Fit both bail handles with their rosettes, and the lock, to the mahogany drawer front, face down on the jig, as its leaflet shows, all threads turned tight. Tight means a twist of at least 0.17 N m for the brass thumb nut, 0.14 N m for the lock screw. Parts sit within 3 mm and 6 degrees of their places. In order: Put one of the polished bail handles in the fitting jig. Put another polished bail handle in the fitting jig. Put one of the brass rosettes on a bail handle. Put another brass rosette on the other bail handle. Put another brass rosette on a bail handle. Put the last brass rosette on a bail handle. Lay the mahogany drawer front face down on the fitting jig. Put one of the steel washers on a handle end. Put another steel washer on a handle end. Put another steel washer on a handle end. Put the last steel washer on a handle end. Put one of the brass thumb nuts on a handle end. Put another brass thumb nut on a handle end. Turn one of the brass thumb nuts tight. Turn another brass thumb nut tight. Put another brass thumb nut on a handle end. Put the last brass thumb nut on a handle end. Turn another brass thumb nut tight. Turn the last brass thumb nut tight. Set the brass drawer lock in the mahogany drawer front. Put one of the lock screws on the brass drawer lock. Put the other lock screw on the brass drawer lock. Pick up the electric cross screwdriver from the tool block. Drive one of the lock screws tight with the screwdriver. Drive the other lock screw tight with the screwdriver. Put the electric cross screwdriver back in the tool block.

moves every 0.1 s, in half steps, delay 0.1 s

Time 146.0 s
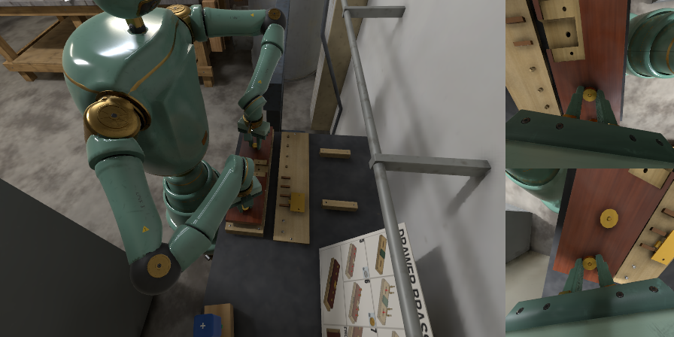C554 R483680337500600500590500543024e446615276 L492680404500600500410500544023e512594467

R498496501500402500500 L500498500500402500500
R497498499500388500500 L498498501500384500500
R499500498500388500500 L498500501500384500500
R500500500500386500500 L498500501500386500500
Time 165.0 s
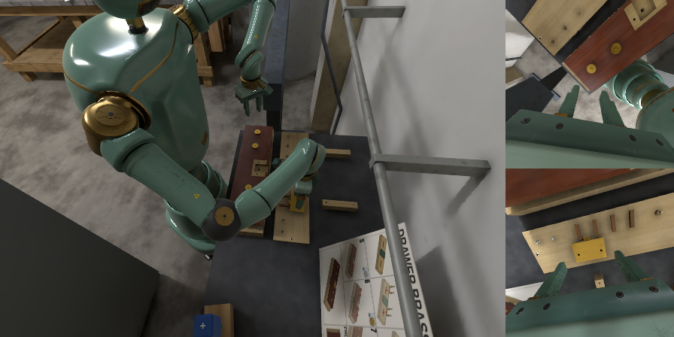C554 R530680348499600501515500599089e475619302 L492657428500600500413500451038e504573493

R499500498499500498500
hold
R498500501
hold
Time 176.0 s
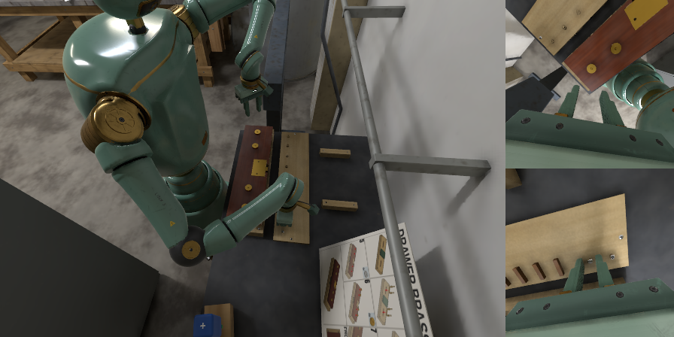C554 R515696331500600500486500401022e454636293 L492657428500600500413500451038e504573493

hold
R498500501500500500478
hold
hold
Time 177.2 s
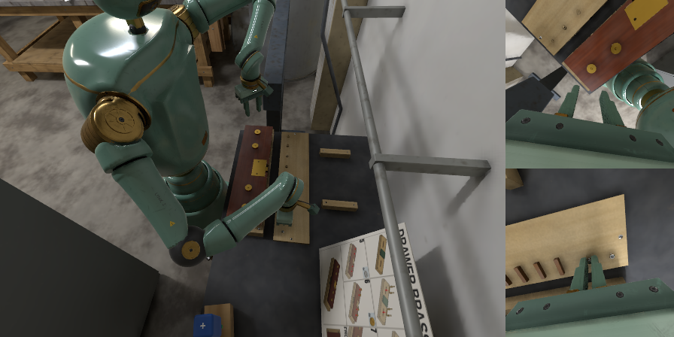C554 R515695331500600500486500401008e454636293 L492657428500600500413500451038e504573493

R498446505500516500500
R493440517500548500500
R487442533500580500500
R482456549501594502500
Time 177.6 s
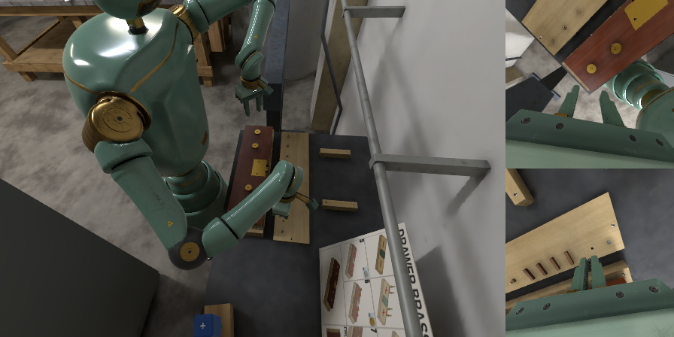C554 R514682334501600500461501408008e456631290 L492657428500600500413500451038e504573493

R479472561501596502500
R475484568501596502500
R474488570501596502500e530496525
R474490570501596502500e532496529
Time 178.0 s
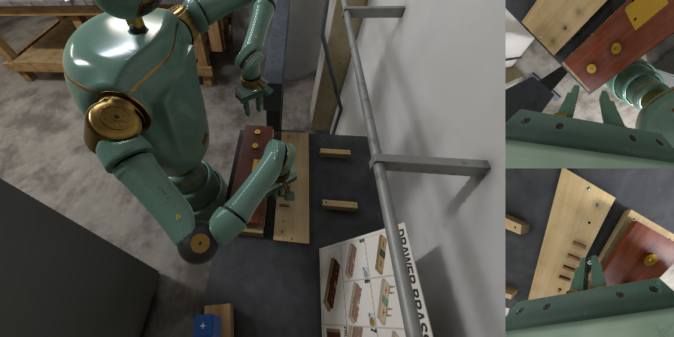C554 R510677348501600500409501458008e462627292 L492657428500600500413500451038e504573493

R474490570500596500500e535492530
R473490569500598500500e535490532
R473490569501598502500
R476492570503596501500
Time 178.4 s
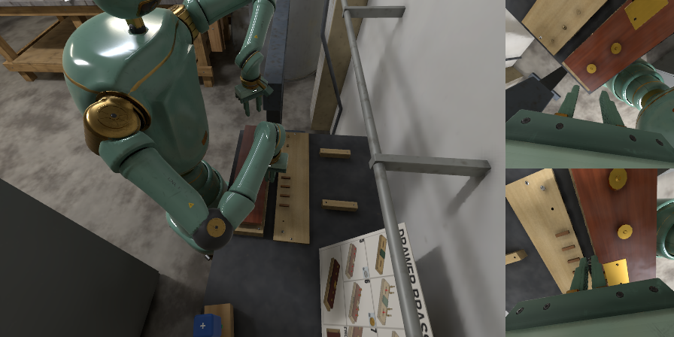C554 R505675361501600499402501520008e469625298 L492657428500600500413500451038e504573493

R474494570502596499500
R474498570500596500500
R475502568500594500500e531496550
R478504560502584499500
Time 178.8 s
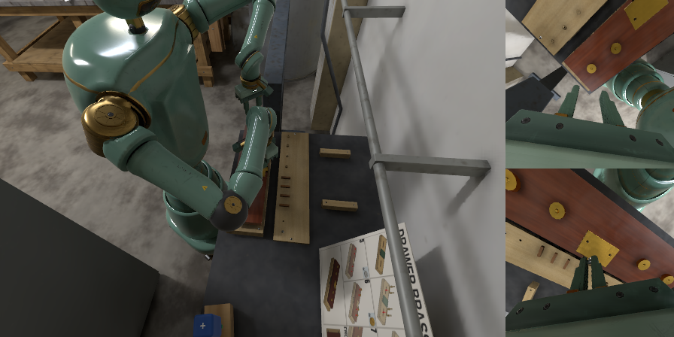C554 R499674378500600499448501585008e478622308 L492657428500600500413500451038e504573493

R481504547502566499500
R490502525503538501500
R497500508
R500498500500502500500
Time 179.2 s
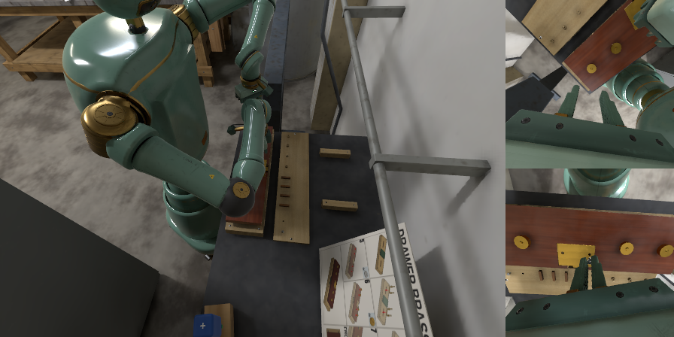C554 R496675387500600500486500599008e482621316 L492657428500600500413500451038e504573493

hold
hold
R498500501
hold
hold
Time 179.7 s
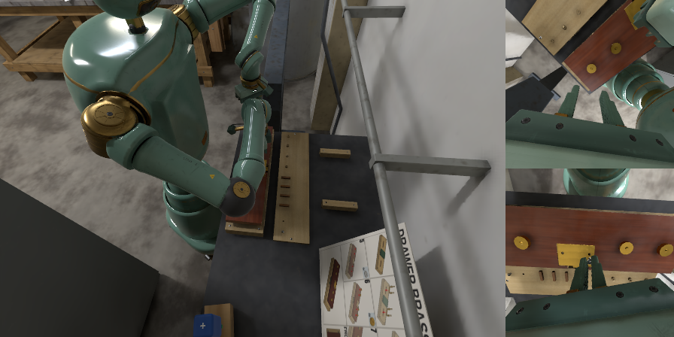C554 R496675387500600500486500599008e482621316 L492657428500600500413500451038e504573493

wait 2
R497508499
R496516500
R497516499
R498510501502500499500
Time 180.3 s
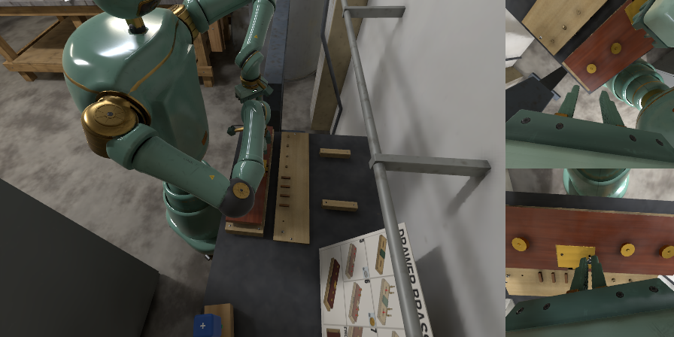C554 R495677387500600500486500599008e481622316 L492657428500600500413500451038e504573493

R500510500
R499510498
hold
hold
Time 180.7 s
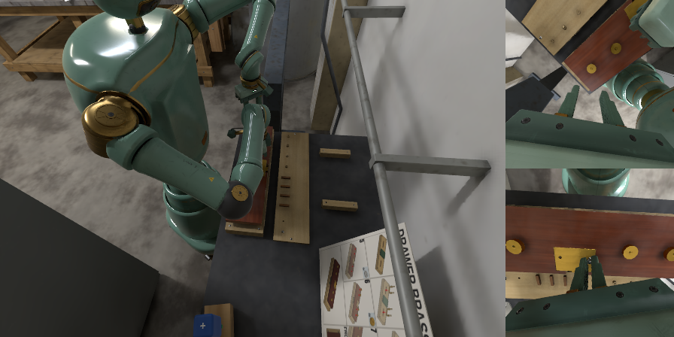C554 R496680386500600501486500599008e480624315 L492657428500600500413500451038e504573493

hold
R498500501500500500514
hold
hold
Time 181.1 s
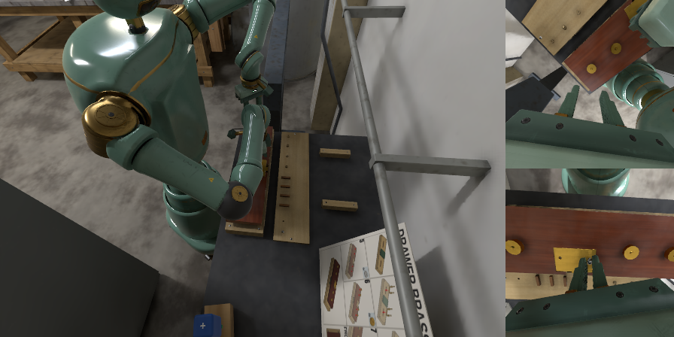C554 R495680387501600501486499599022e480624315 L492657428500600500413500451038e504573493

hold
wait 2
R504488489
R509472469
R516468441e487478451
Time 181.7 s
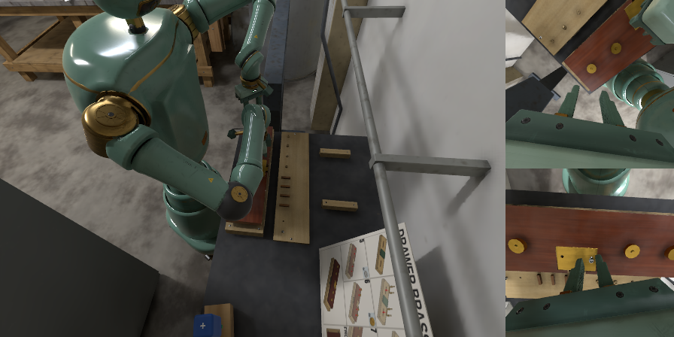C554 R496678385501600501486499599022e480624315 L492657428500600500413500451038e504573493

R521478416e470484434
R526488403e461488428
R527496400e455488431
R527504400498500501500e452492439
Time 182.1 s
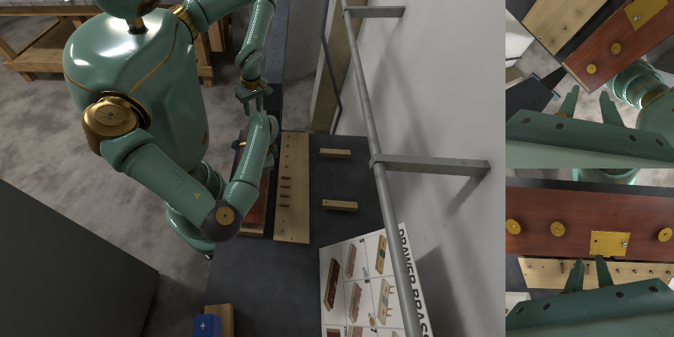C554 R501674366501600501486499599022e474620301 L492657428500600500413500451038e504573493

R528510402
R528518402
R528524402
R525528405
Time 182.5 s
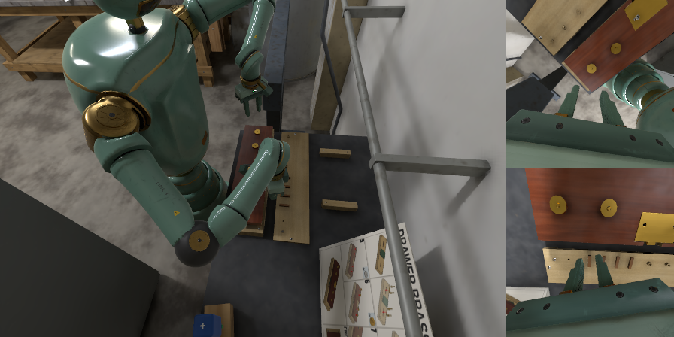C554 R507677344500600501486499599022e463618289 L492657428500600500413500451038e504573493

R526528407
R522524418
R518518436
R511512459
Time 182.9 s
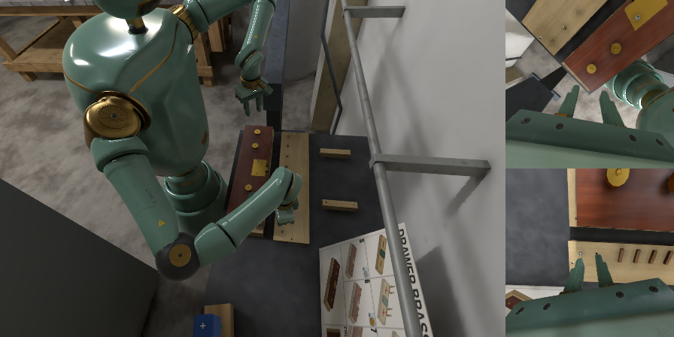C554 R512682327500600501486499599022e455619282 L492657428500600500413500451038e504573493

hold
hold
hold
hold
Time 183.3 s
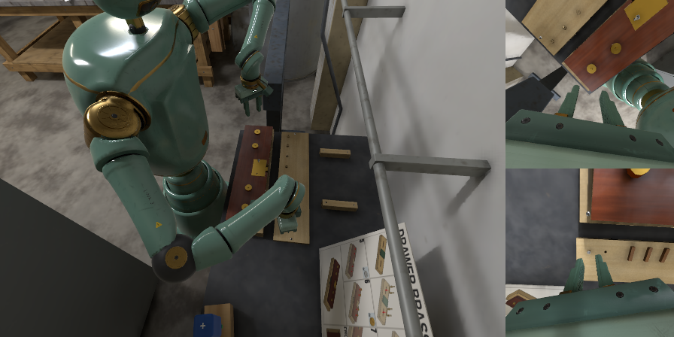C554 R514684322500600501486499599022e454619282 L492657428500600500413500451038e504573493

hold
R502528499
R503556496
R501558497
R499542498
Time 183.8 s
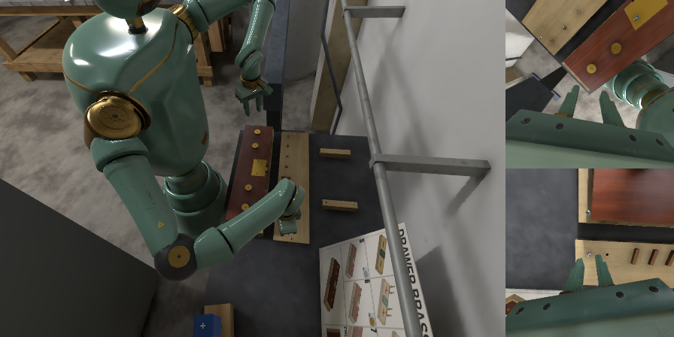C554 R514688322500600500486500599022e454621283 L492657428501600500413500451038e504573493

R498522501
hold
hold
R500500500500500500478
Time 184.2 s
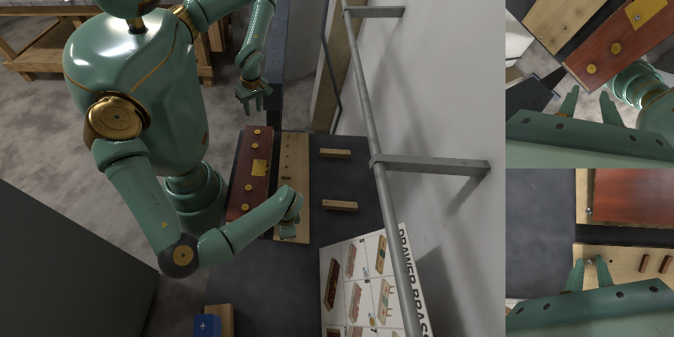C554 R514696321500600500486500599022e454624284 L492657428500600500413500451038e504573493

hold
hold
hold
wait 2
R500486500
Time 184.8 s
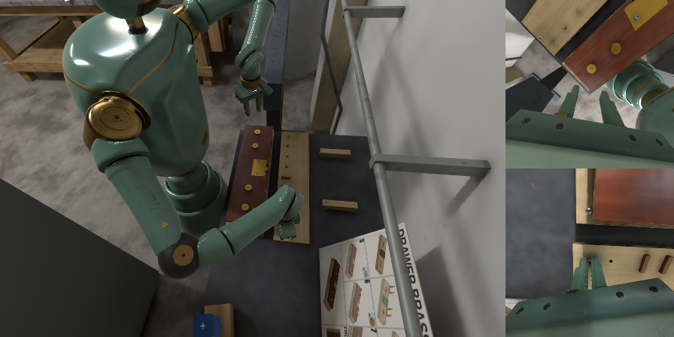C554 R514696321500600500486500599008e454624284 L492657428500600500413500451038e504573493

R500472500
R498456501
R496444506
R490436525
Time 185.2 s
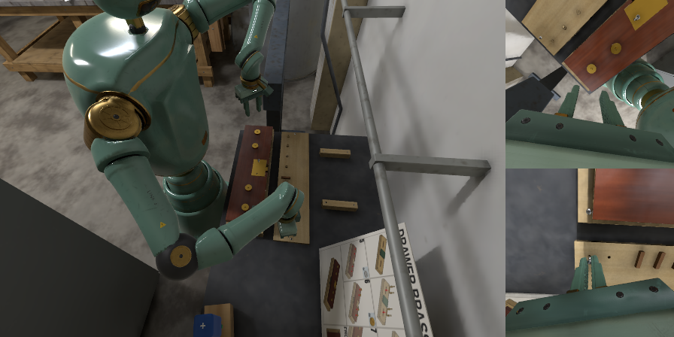C554 R514690322501600500486500599008e454622283 L492657428500600500413500451038e504573493

R479436548
R471452572
R466472586
R464484591
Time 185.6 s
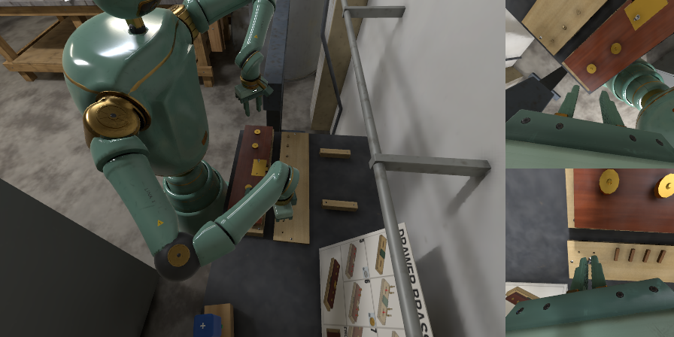C554 R510678331501600500486500599008e456617282 L492657428500600500413500451038e504573493

R463486594
R463488594
R462490592
R463494589e542514551
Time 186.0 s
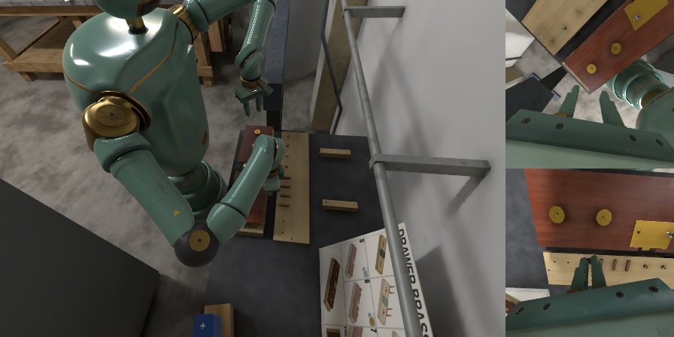C554 R502675351500600500486500599008e465618289 L492657428500600500413500451038e504573493

R466500586
R472504569
R480504550
R488502526
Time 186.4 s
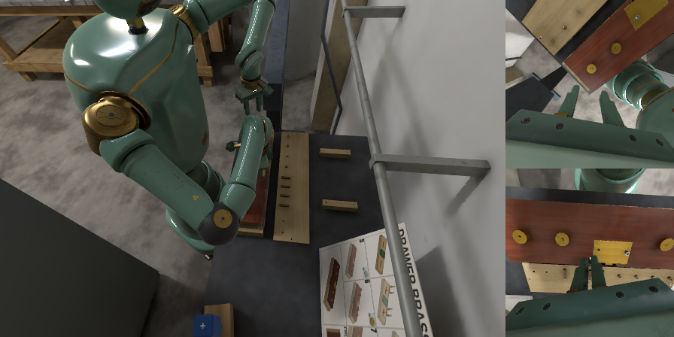C554 R495675369500600500486500599008e474620300 L492657428500600500413500451038e504573493

hold
hold
hold
hold
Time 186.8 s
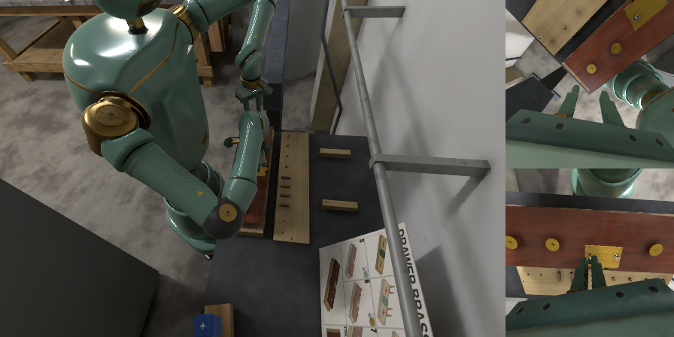C554 R494675373500600500486500599008e475621303 L492657428500600500413500451038e504573493

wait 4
R498510501498500501500
R496520502
R496516502497500499500
R498510501
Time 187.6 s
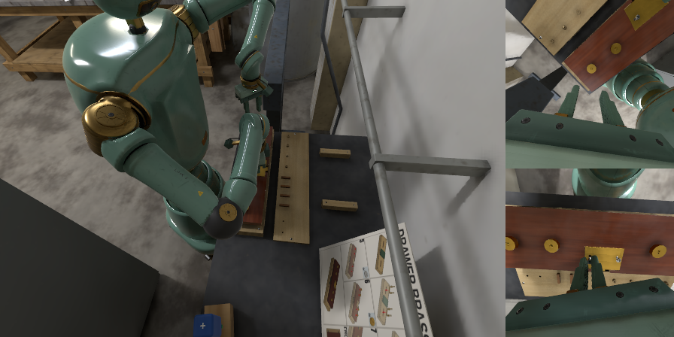C554 R494677373499600499486501599008e475622303 L492657428500600500413500451038e504573493

R500508500
R500510500
hold
hold
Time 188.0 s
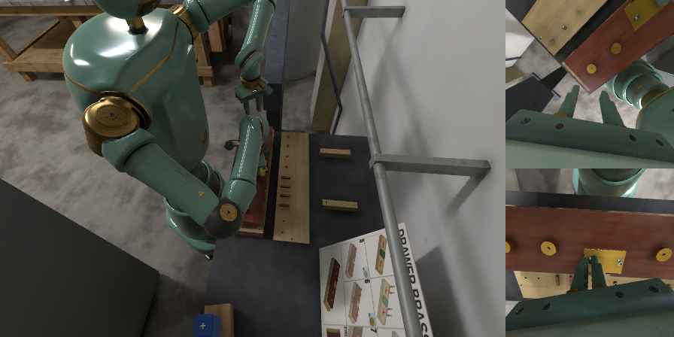C554 R494680373500600499486501599008e474623304 L492657428500600500413500451038e504573493

hold
R498500501500500500514
hold
hold
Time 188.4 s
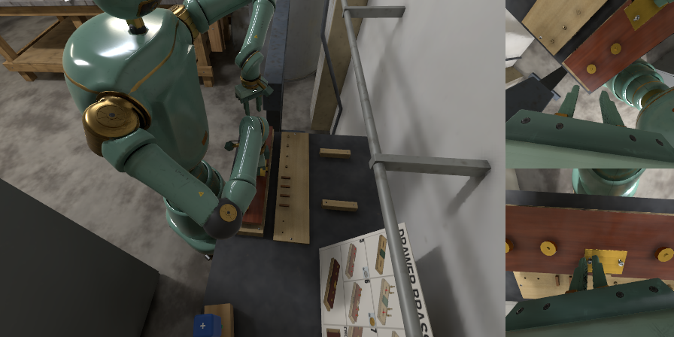C554 R494680373500600498486502599010e474624304 L492657428500600500413500451038e504573493

hold
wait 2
R498482492
R495454480
R489438459500500500540
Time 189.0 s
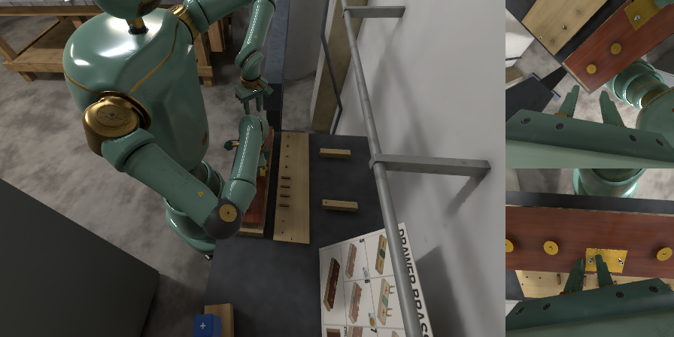C554 R493677372500600498486502599022e474623303 L492657428500600500413500451038e504573493

R482438431e468456435
R479446412501502502500e446462422
R477456402
R475460399500502500500
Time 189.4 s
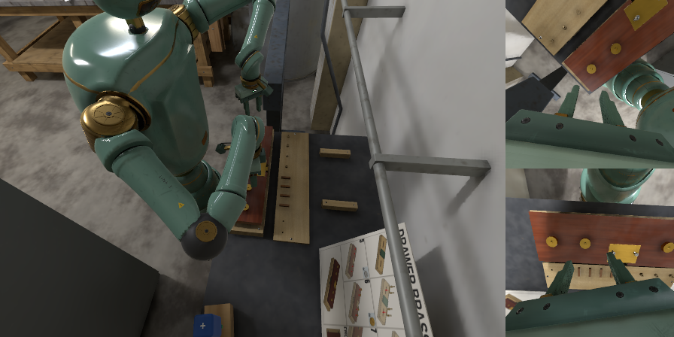C554 R490665356500600499487501599062e468613290 L492657428500600500413500451038e504573493

R475462399
R475462399498502501500
R475462399499504503500
R475462399
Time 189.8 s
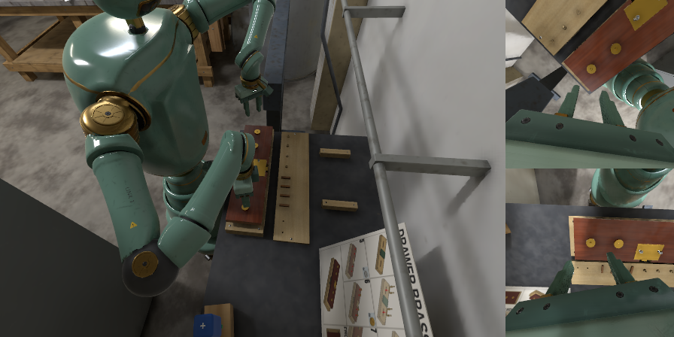C554 R484656334501600500488500599062e449604274 L492657428500600500413500451038e504573493

R475462399498502501500
R475462399500502500500
R477460398500502500500
R477460398498502501500
